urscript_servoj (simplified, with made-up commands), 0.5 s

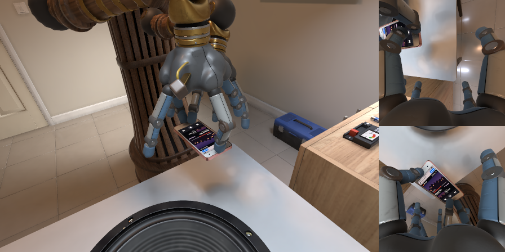R joints 28 61 -66 68 54 -99 -152, 827 -220 195, 0 0 -100, -100 -5 0, 114, tips 0 -70 178, 119 0 176, 1 63 178, -116 0 177. L joints -72 46 76 91 -17 -85 30, 729 -138 144, 32 -42 -85, -79 -61 0, 195, tips 0 110 179, 110 0 179, 0 -110 179, -110 0 179. Torso joints 414. Camera 1152 -404 460, -74 37 -56, 50 86 -8
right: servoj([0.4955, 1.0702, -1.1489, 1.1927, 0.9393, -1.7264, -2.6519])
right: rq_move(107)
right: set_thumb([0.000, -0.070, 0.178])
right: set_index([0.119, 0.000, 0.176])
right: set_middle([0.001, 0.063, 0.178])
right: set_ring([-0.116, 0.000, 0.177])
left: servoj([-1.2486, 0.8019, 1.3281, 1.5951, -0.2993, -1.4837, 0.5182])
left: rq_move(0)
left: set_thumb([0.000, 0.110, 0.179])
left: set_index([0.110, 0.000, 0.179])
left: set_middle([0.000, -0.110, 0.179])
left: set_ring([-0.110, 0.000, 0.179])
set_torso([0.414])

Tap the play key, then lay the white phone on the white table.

right: servoj([0.4959, 1.0704, -1.1488, 1.1940, 0.9396, -1.7274, -2.6512])
right: rq_move(126)
right: set_thumb([0.000, -0.041, 0.172])
right: set_middle([0.000, 0.020, 0.164])
left: servoj([-1.2409, 0.7958, 1.3278, 1.5532, -0.2899, -1.4401, 0.5240])
